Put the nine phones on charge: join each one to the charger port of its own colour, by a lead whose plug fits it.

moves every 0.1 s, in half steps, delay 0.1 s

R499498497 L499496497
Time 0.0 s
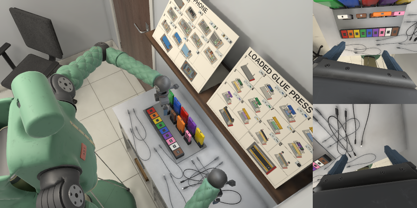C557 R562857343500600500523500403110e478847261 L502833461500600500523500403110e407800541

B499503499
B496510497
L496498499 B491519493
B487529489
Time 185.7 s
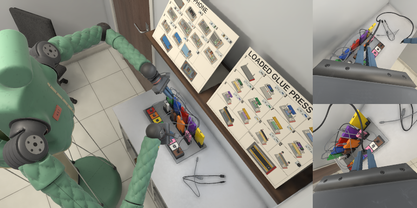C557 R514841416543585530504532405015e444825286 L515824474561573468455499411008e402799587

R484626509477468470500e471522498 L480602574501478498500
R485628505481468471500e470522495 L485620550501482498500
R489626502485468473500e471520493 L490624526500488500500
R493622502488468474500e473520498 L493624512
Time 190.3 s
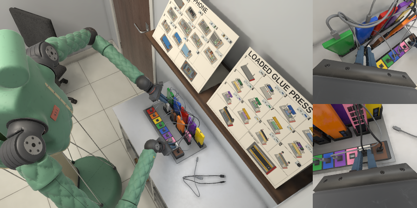C557 R519892424561571534550499413015e438834291 L509871494567572482473501404008e381810587

L501520498
R501510498499500502500 L498510499501500503500
R499500497501500498500 L496500499500500500500
R497498497501500498500 L496498499
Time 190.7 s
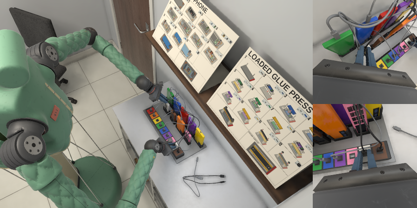C557 R519892424561571535550499413015e438834291 L509871494567572481473501404008e381810588

hold
L496498499501500498500
hold
hold
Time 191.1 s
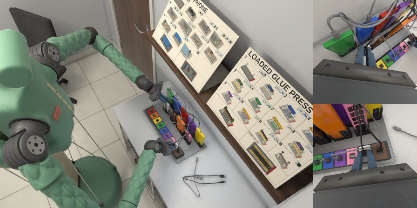C557 R519892424562571535550499413015e437835290 L509871495568571481472500404008e380809588

R499498497500502500510 L497498497502498501515
R499498497500502500508
hold
hold
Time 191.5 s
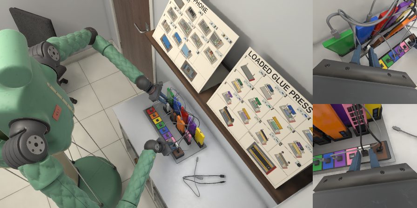C557 R519892424562571535549499413024e436835290 L509871494568572482473501404023e380810588

R496496499 L496496499
R493490497500498500500 L493490502500502500500
R486482492 L486482503
R475468486 L474468507
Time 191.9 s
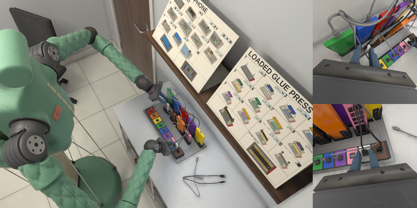C557 R518891424562571535550499413023e436834290 L508870495567572481473501404023e379809588

R465456480 L460456508e486464525
R452440473 L448440512501500498500
R443430465e492472454 L442428512501504498500
R432416455494496500500e495458445 L448402502501514492500
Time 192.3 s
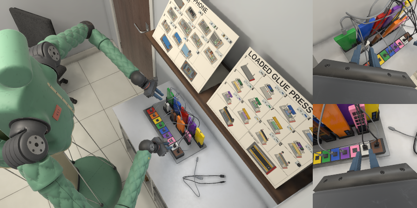C557 R511881420562571535550499413023e434832283 L500861497568571481472501404023e375801594

R430410443484490498500e502444439 L463380486502524488500
R447420433468478499500e520426441 L483374461506534485500
R471438425453468499500e539412448 L498380439506544485500
R507468426441458499500e557408468 L509394416506552485500
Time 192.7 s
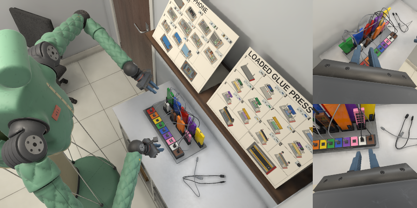C557 R498865408559575530559486420023e434821271 L493837493569566470455507411023e371786601

R536496433436450499500 L511412397507556488500
R558516443435446501500 L511432382505558493500
R569522449437444502500 L508446372503558497500
R571524454439444502500 L503456368501556503500
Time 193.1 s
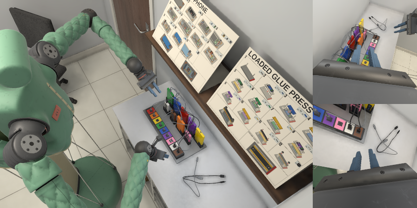C557 R507865395552584514580457458023e445804266 L496821472557563448425514435023e384783600

R573524455442442501500 L499458367500552506500
R577524456444440502500 L498454375499544508500
R578526459447438503500e558448528 L497452390497534507500
R580524460450438502500e555448530 L496456421498522506500
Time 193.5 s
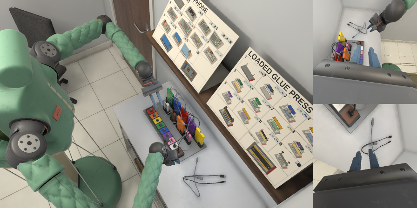C557 R523871387548588500587452513023e456793270 L497813447534565432407510464023e407788590

R582522459451436499500 L495468451499512504500
R579520462456434498500 L496482481
R583520463456432498500
R585518462459432495500
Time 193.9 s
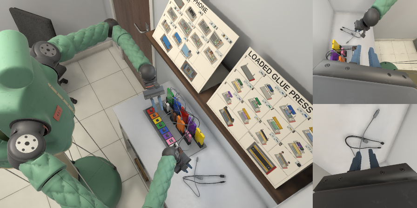C557 R540876379550586493568465565023e465782274 L497807437527565429405508471023e418789584

R585518462463430490500e529464520
R583518461466430487500e524466516
R585518462468428483500e521474517
R584522466470428478500e517486517
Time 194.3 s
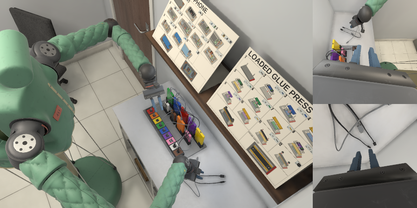C557 R558880371559581498525484595023e470774276 L497807438527565429405508471023e418789584

R580526470475432476500
R566534484483450478500
R548538497490470486500
R526532506497486492500
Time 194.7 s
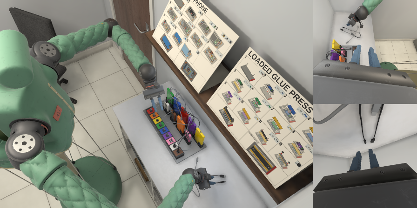C557 R574887367568572513483499599023e472772278 L497808438527565429405508471023e418789584

R512516502
R501504503
hold
hold
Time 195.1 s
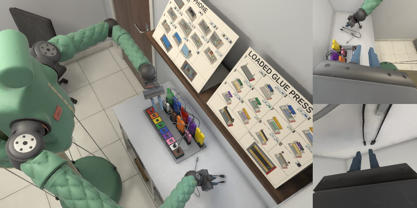C557 R577891367569571515479500598023e473776281 L497808438527565429405508471023e418789584

hold
hold
hold
R497498501
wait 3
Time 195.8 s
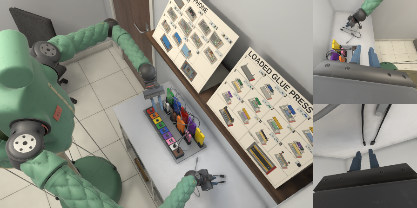C557 R577891367569571515479500598023e473776281 L497808438527565429405508471023e418789584

R511508504500504500500
R528522506500508500500
R535530509500510500500
R536532507500510500500
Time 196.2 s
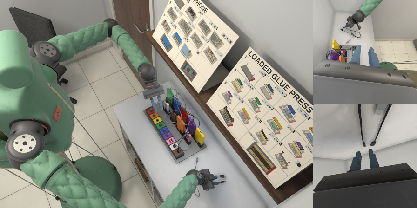C557 R581894368570571512483500598023e474778284 L497807438527565429405508471023e418789584

R532534506
R528536506500504500500 L496498499
R523530502
R516524502
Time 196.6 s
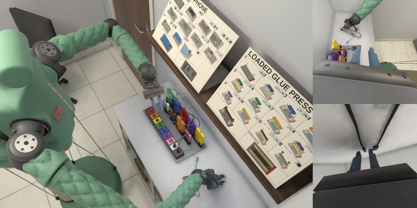C557 R588902370570571509487500599023e477784293 L497808438527565429405508471023e418789584

R507514498
hold
R503502499
hold
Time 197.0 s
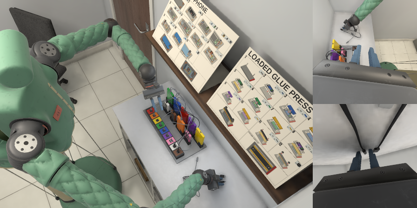C557 R589904370570571509487500599023e477786295 L497808438527565429405508471023e418789584

hold
hold
hold
R498496499500500500477 L496496499500500500519
hold
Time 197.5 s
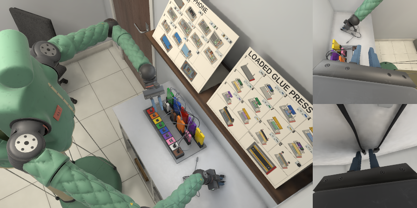C557 R589904370570571509487500599023e478786296 L497808438527565429405508471023e418789584

R498498499
hold
hold
hold
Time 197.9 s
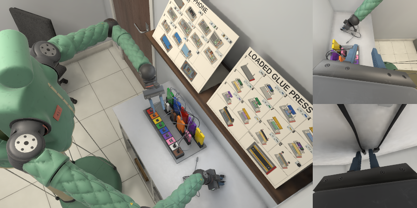C557 R590904370570571509487500599023e478786296 L497808438527565429405508471042e418789584

hold
hold
R496496499 L500500494
R496492499 L506506483
R498484499 L519516462
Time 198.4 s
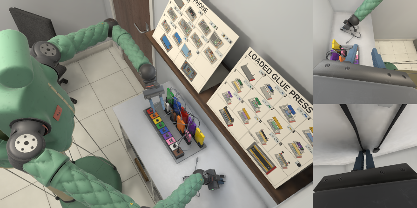C557 R589904370570571509487500599008e478786296 L497808438527565429405508471042e418789584

R498468499 L533528436502502501500
R498450499 L548538413503502503500
R497426497 L557542400503504503500
R494404498502494505500 L562544393502504505500
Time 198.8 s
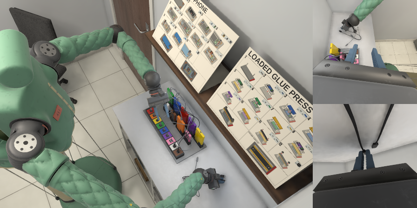C557 R589898370570571509487500599008e478782293 L504813426525566429404507472042e428796573

R485388501503480514500e505418465 L562542393503504503500
R474380505504470523500e502410462 L560540399503504503500
R460382504506468528500e505392470 L554540403503504503500
R451390505506468528500e503398475 L552540409502502505500
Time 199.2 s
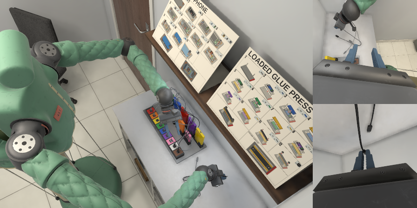C557 R587878370563576518476497597008e477766284 L518823405521568430403504475042e445804553

R439392502505474527500e493412474 L551544410502502505500e559514396
R425390499502478529500e484424468 L551554406503504503500
R418382497500486528500e477426464 L543562405e533504429
R417384494500494523500e475436465 L529568413502502501500e530532398
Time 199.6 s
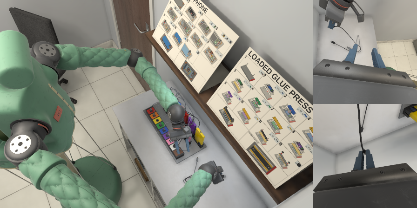C557 R576856369543585530460488591008e474746274 L529833385516570430402501478042e457807532

R419380493495504518500e470440465 L517556438
R429378490493510512500e471444470 L506528466
R435374490493516508500e471442474 L503510493
R440376490492518503500e471444476
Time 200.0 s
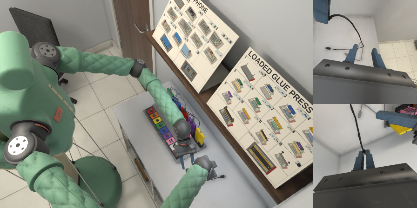C557 R561832367532591528463485592008e465731264 L535845371515571431402500479042e461811518

R447372488491520496500e470446478 L497498503
R456368485489522494500e471450480 L497496501
R464364482491524490500e472446485
R470364482490522486500e473448487
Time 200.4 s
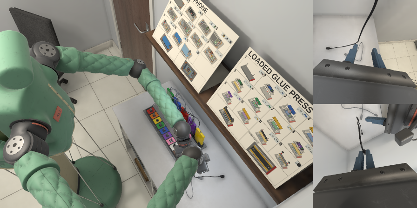C557 R550806364537591518476491597008e457719257 L534845371515571431402500479042e461811518

R476360484490522481500e474450490
R482360487491520477500e477456493
R490356488494516472500e474460490
R499356487496510464500e471468487
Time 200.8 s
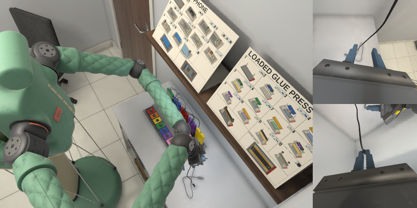C557 R545779360550587506490499600008e449708253 L534845370515571431402500479042e461812518

R509368488501498453500e464492476
R519380490504488444500e458512465
R517400494507480447500e459526463
R511424500507478458500e468530471
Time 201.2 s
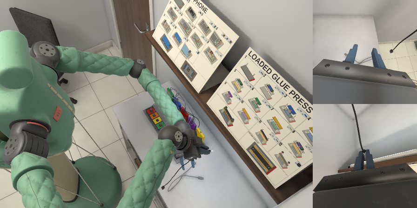C557 R547752357574567506491501600008e439704247 L534845371515571431402500479042e461812517

R505452504506482474500e481522482
R500472506502490488500
R498486506
hold
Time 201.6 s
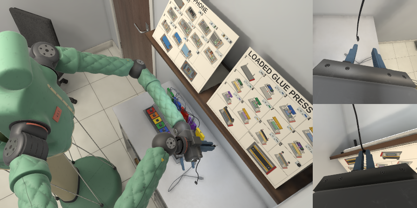C557 R549741357585550518479500598008e433708241 L534845370515571431402500479042e461812518

hold
hold
R496496500
hold
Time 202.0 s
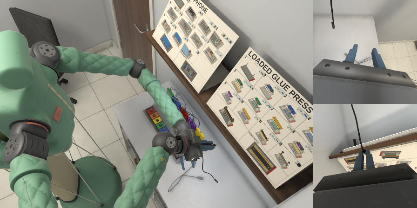C557 R549741357585550518479500598008e433708241 L534845371515571431402500479042e461812518

hold
R496494505 L497496503
hold
hold
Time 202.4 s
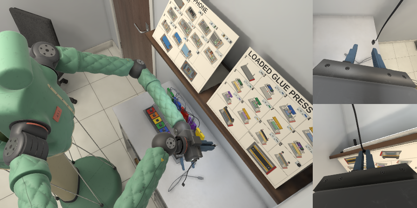C557 R549741357585550518479500598008e433708241 L534845371515571431402500479042e461812518

hold
L497496501
hold
hold
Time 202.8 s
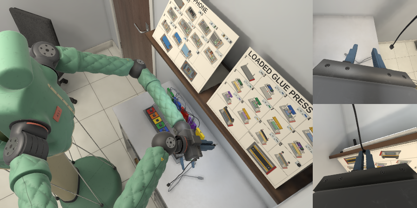C557 R549740357585550518479500598008e433708241 L534845371515571431402500479042e461812518

hold
hold
hold
hold
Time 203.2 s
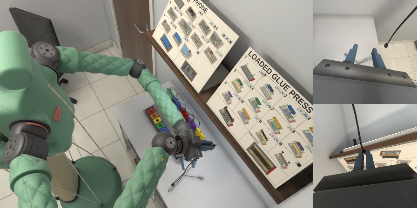C557 R549740357585550518479500598008e433708241 L534845371515571431402500479042e461812518

hold
hold
hold
hold
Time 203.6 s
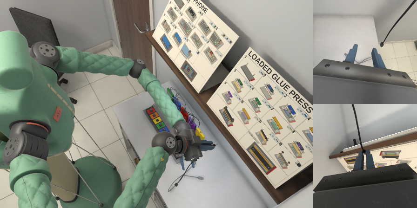C557 R549740357585550518479500598008e433708241 L534845371515571431402500479042e461812518

hold
hold
hold
hold
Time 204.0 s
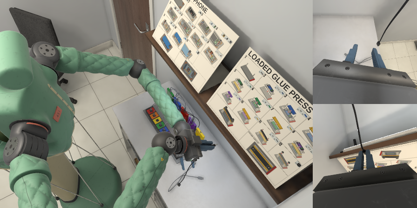C557 R549740357585550518479500598008e433708241 L534845371515571431402500479042e461812518

hold
hold
hold
hold
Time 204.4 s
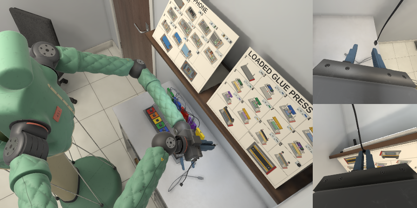C557 R549740357585550518479500598008e433708241 L534845371515571431402500479042e461812518

hold
hold
hold
hold
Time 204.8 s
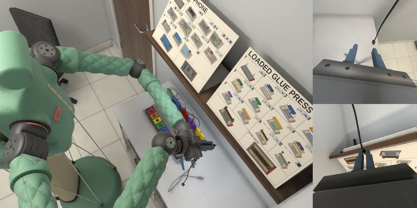C557 R549740357585550518479500598008e433708241 L534845371515571431402500479042e461812518

hold
hold
hold
hold
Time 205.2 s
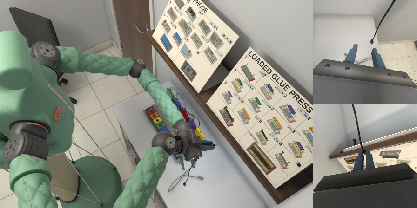C557 R549740357585550518479500598008e433708241 L534845371515571431402500479042e461812518

hold
hold
hold
hold
